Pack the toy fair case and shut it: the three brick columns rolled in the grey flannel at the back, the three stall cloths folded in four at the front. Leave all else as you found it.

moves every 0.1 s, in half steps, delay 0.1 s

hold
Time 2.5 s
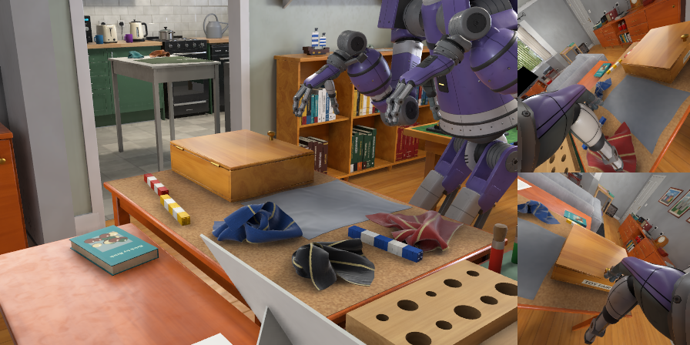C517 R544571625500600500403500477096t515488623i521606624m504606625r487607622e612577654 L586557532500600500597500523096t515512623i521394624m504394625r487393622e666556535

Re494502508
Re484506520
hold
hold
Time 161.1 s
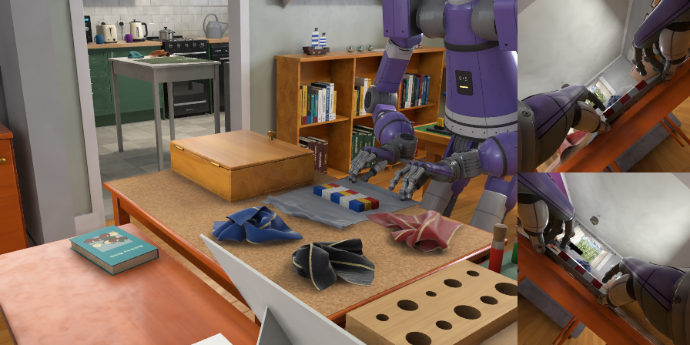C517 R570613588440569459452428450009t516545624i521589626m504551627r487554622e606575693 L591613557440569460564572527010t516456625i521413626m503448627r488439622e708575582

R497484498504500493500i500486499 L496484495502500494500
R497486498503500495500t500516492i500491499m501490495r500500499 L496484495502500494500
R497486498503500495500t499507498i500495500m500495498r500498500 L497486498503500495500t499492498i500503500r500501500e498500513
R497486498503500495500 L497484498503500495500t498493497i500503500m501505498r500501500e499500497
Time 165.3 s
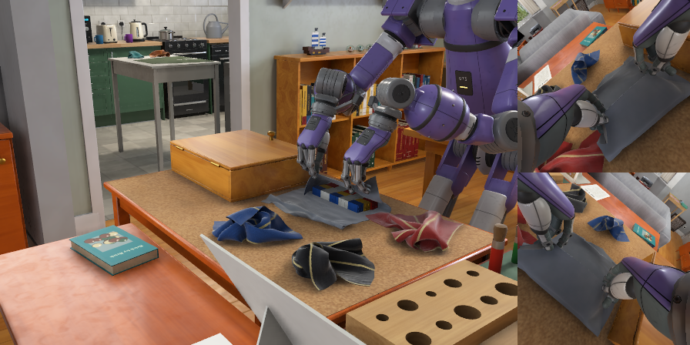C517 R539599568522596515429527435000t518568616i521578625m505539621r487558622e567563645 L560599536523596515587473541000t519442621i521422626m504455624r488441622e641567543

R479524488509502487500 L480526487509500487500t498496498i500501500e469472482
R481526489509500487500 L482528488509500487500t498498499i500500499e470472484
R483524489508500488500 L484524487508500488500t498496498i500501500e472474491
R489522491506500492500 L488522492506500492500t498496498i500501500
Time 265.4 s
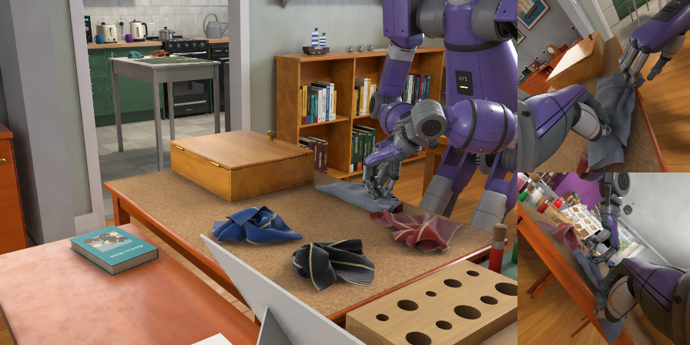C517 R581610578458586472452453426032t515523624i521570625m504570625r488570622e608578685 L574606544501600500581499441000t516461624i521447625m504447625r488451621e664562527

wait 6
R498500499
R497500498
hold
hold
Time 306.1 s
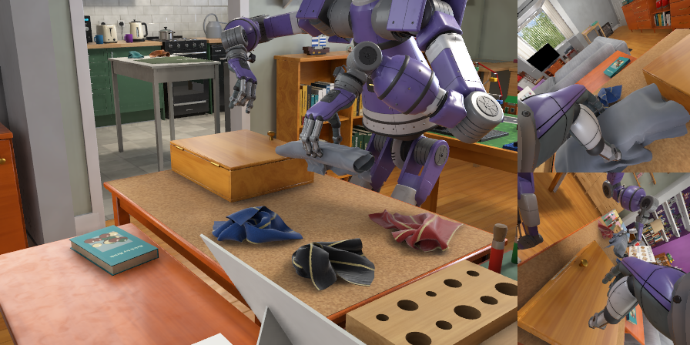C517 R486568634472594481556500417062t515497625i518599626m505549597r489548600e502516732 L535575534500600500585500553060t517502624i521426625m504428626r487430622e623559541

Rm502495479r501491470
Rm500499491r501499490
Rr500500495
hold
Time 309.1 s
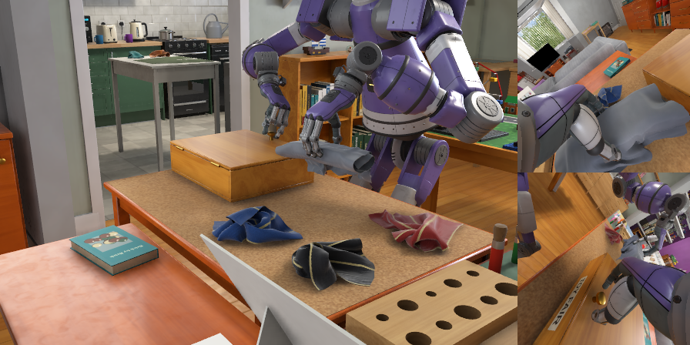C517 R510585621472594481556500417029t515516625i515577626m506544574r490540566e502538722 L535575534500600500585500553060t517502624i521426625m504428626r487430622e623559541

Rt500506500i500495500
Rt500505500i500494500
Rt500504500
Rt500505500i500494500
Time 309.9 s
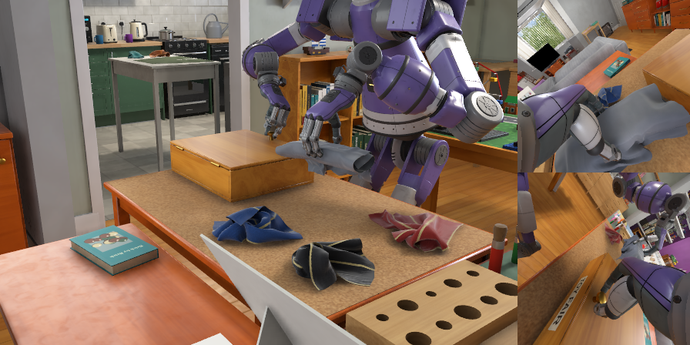C517 R510586621472594481556500417011t515528625i515564626m506544574r490540566e502538722 L535575534500600500585500553060t517502624i521426625m504428626r487430622e623559541

Rt501511497i502489497m500500499r500500499
Rt502521493i503480492m500500497r500500497
R499496502t503530489i505473487
R499492502m500500497r500500497
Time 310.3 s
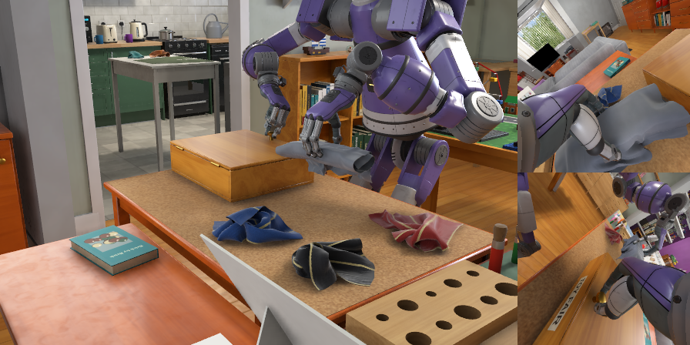C517 R510585621472594481556500417008t515530624i515562625m506544572r490540564e502538722 L535575534500600500585500553060t517502624i521426625m504428626r487430622e623559541

R500488500499498502500t503529489i505473488m500500497r500500497
R500486500m500500497
R500486500m500500497r500500497
R500486500
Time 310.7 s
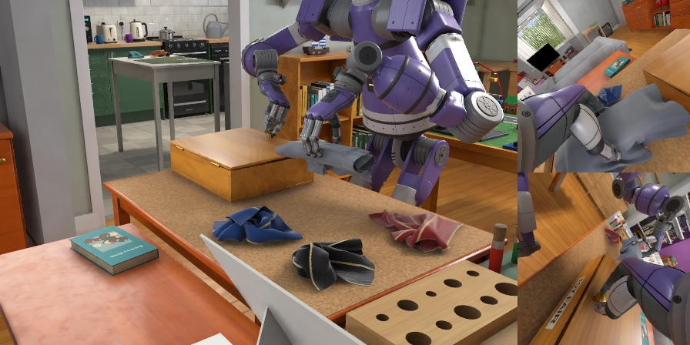C517 R509583620471594480556500417008t515530624i516562625m507544569r490540560e501537722 L535575534500600500585500553060t517502624i521426625m504428626r487430622e623559541

R500488500m500500497r500501497
R500486500
R500486500
R500486500m500500497r500501498
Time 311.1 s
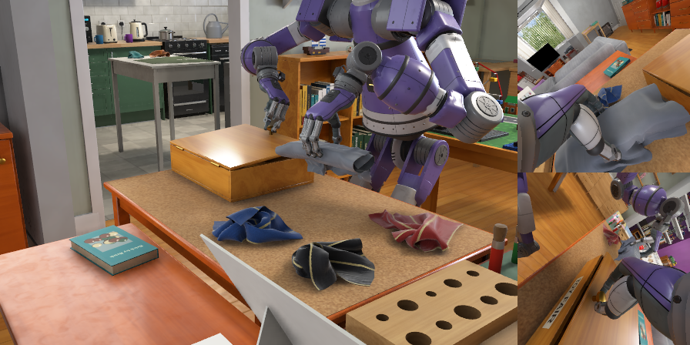C517 R509581620471594480556500417008t515530624i516562625m507544566r490541558e501536722 L535575534500600500585500553060t517502624i521426625m504428626r487430622e623559541

R500488500
R500486500
R500486500t503528489m500501499r500501499
R500486500
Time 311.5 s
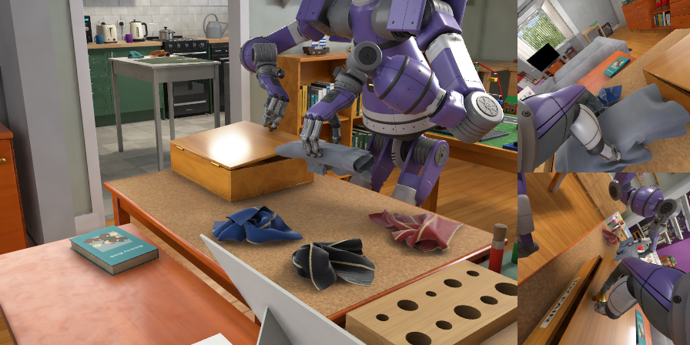C517 R508578620471594481556500417008t515530624i516562625m507544563r490542556e500536721 L535575534500600500585500553060t517502624i521426625m504428626r487430622e623559541

R500486500
R500486500
R500488500
R500486500
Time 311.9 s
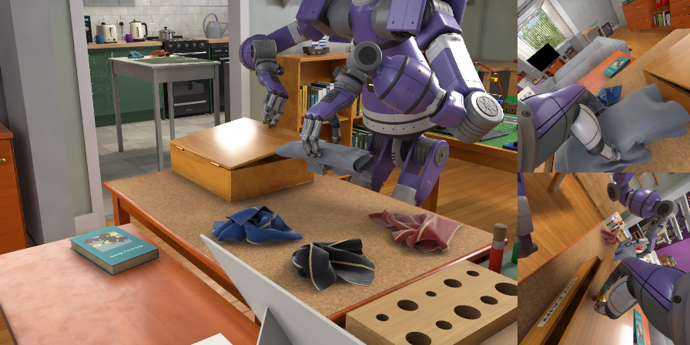C517 R508576620471594481556500417008t515530624i516562625m507545563r490543555e499535721 L535575534500600500585500553060t517502624i521426625m504428626r487430622e623559541

R500486500
R500486500
R500488500
R500490500
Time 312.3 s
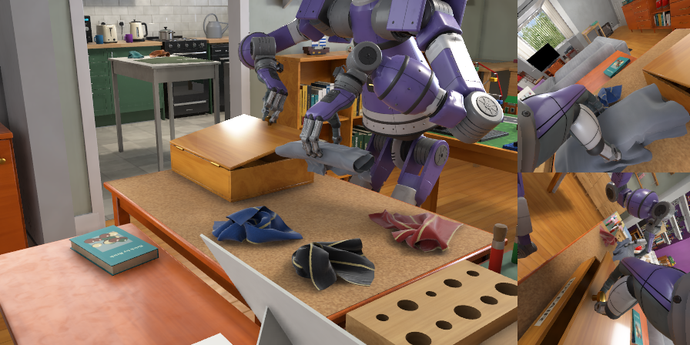C517 R507574619471594480556500417008t515530624i516562625m507545563r490543555e499535720 L535575534500600500585500553060t517502624i521426625m504428626r487430622e623559541

R502494501
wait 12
Rt504528489
R502494501
R500490500
R498482499
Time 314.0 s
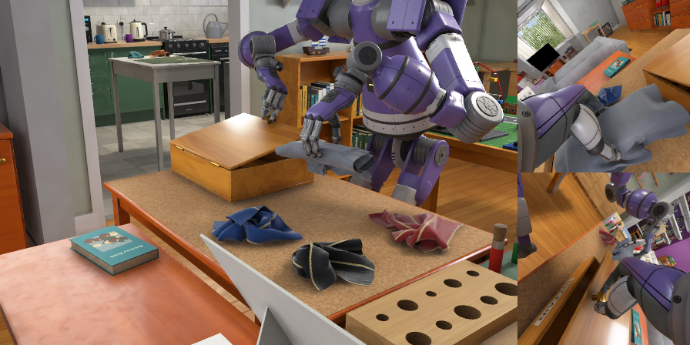C517 R507573619471594481556500417008t516530624i516562625m507545563r490543555e498534720 L535575534500600500585500553060t517502624i521426625m504428626r487430622e623559541

R497476498
R495470497500502500500
R493468496
R492466494
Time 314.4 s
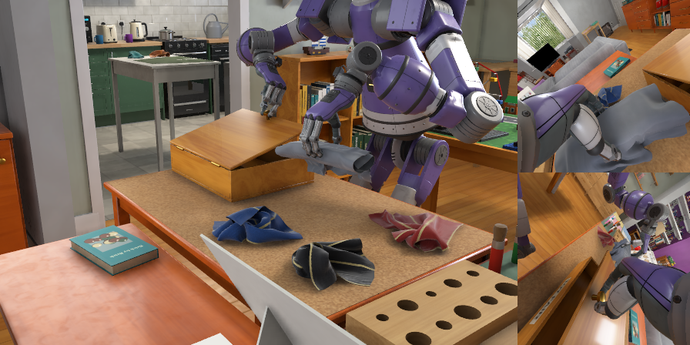C517 R506568618471594481556500417008t516530624i516562625m507545563r490543555e497533718 L535575534500600500585500553060t517502624i521426625m504428626r487430622e623559541

R490466493
R490468493
R488470492
R488470492
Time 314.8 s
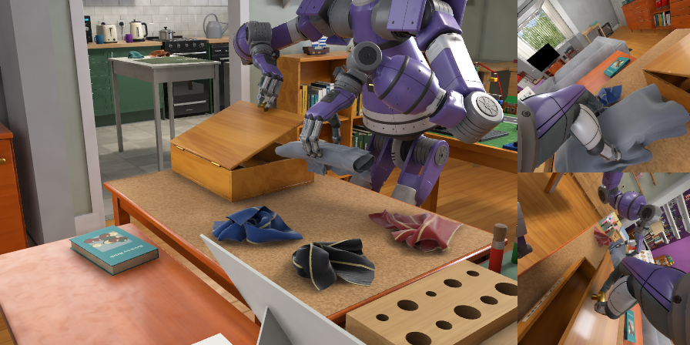C517 R504562617471594481556500417008t516530624i517562625m507545563r490543555e494533716 L535575534500600500585500553060t517502624i521426625m504428626r487430622e623559541

R488470492
R487470491
R487470491
R485470490500500500500
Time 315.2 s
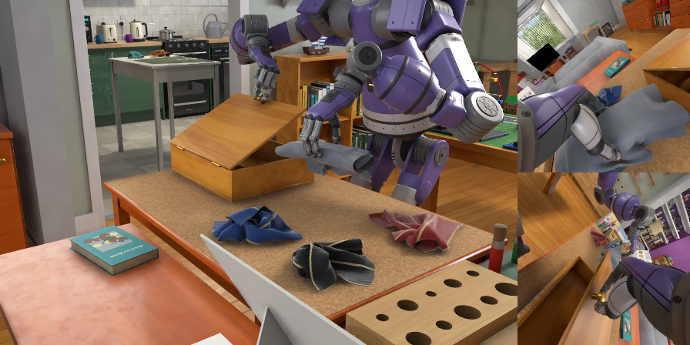C517 R501557615472594481556500417008t516530624i517562625m507545563r490543555e492532712 L535575534500600500585500553060t517502624i521426625m504428626r487430622e623559541

R485472490
R483472489
R483474489
R483474489
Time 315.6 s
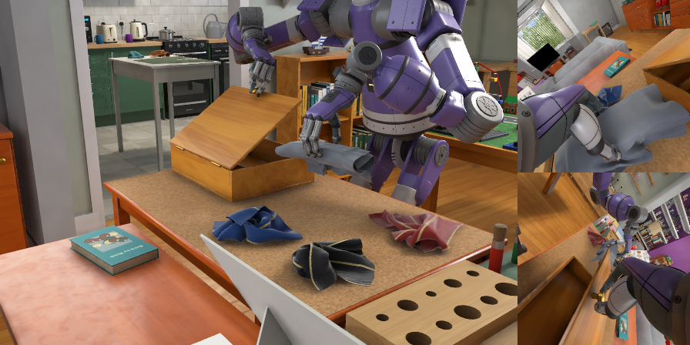C517 R497551612472594481556500417008t516530624i517562625m507545563r490543555e489531708 L535575534500600500585500553060t517502624i521426625m504428626r487430622e623559541

R483472489
R483474489t505527490
R488478492
R493486496
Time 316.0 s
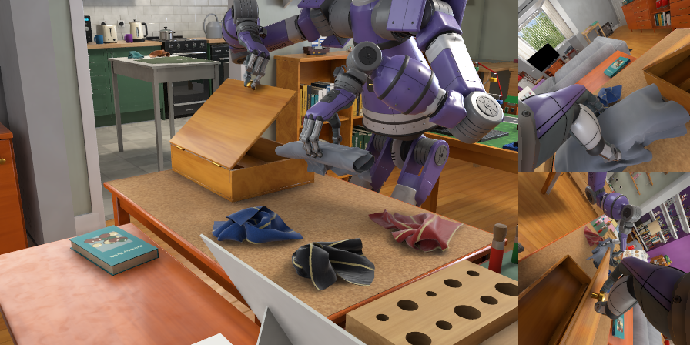C517 R494547610472594481556500417008t516530624i517562625m507545563r490543555e487530704 L535575534500600500585500553060t517502624i521426625m504428626r487430622e623559541

R497492498
R500494500
hold
hold
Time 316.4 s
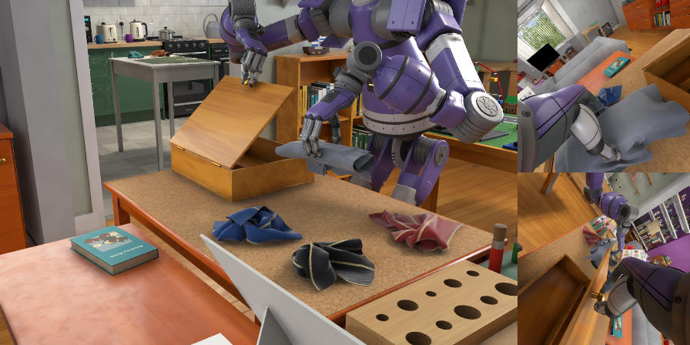C517 R493546609472594481556500417008t516530624i517562625m507545563r490543555e487530704 L535575534500600500585500553060t517502624i521426625m504428626r487430622e623559541

hold
R498494499
R493490496
R488484492
R483480489
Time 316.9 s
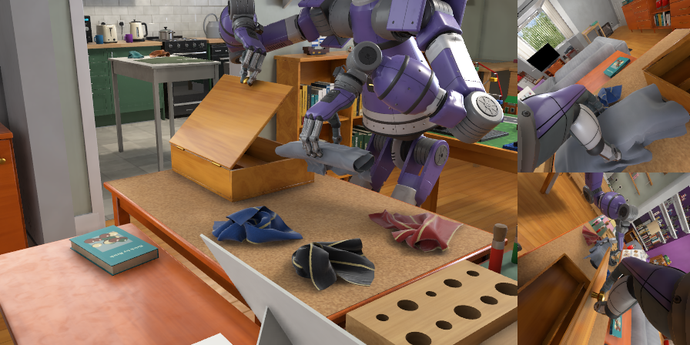C517 R491544608472594481556500417008t516530624i517562625m507545563r490543555e486530702 L535575534500600500585500553060t517502624i521426625m504428626r487430622e623559541

R480478487
R480480487
R478480486
R478482486
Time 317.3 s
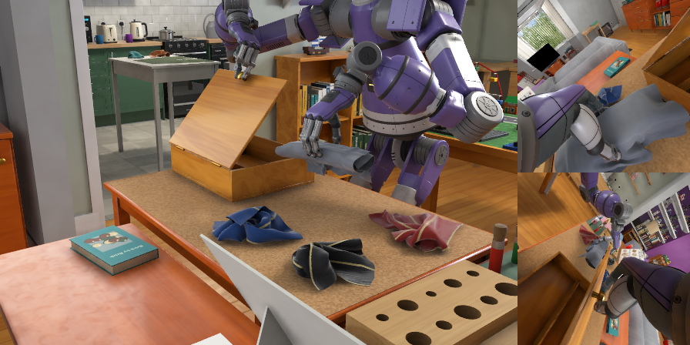C517 R487541605472594481556500417008t517531624i517562625m507545563r490543555e484529698 L535575534500600500585500553060t517502624i521426625m504428626r487430622e623559541

R477482487
R478484486
R477484484500500500500
R476484486
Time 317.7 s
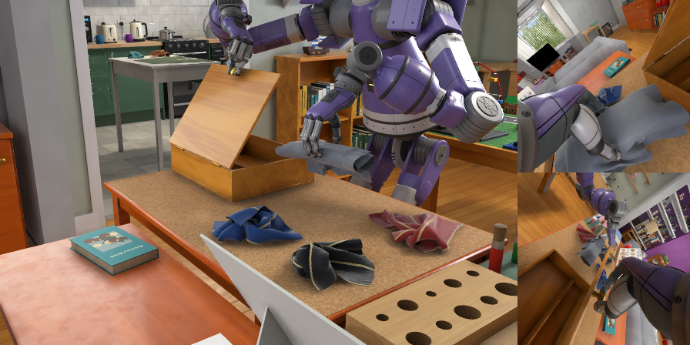C517 R482537602472594481556500417007t517531624i517562625m507545563r490543555e483528693 L535575534500600500585500553060t517502624i521426625m504428626r487430622e623559541

R476484486501500498500
R474486485
R477486484501502498500
R477488484
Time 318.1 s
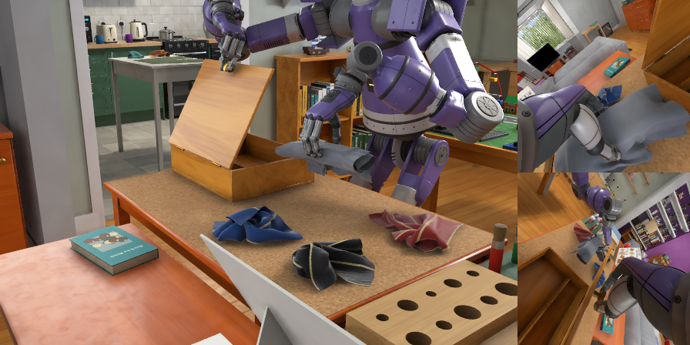C517 R478535599474595482556500417007t517531624i517562625m507545563r490543555e481526688 L535575534500600500585500553060t517502624i521426625m504428626r487430622e623559541

R474488485501500498500
R474488485501500498500
R474490485502500497500
R477490484
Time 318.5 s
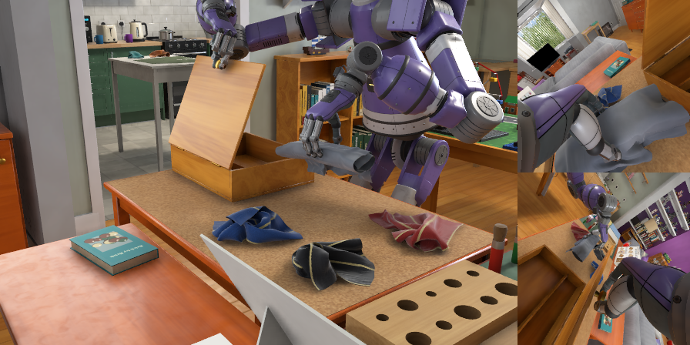C517 R472533595476596483556500417007t517531624i517562625m507545563r490543555e480524683 L535575534500600500585500553060t517502624i521426625m504428626r487430622e623559541

R480492487501500498500
R484494492501502498500
R491496496
R497496501500500500500t503526490i504472487
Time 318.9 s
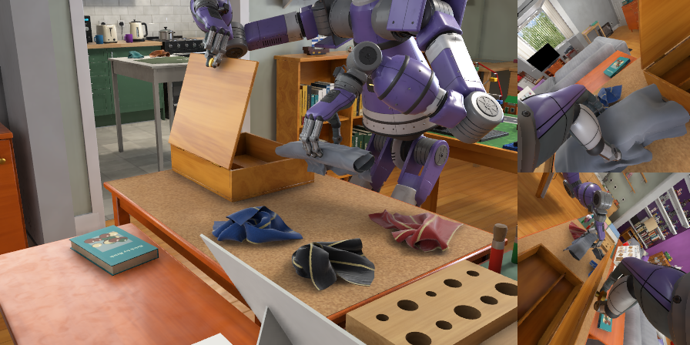C517 R469532593477596484556500417007t517531624i517562625m507545563r490543555e480523679 L535575534500600500585500553060t517502624i521426625m504428626r487430622e623559541

hold
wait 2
R500498500
R497496498
R493496496
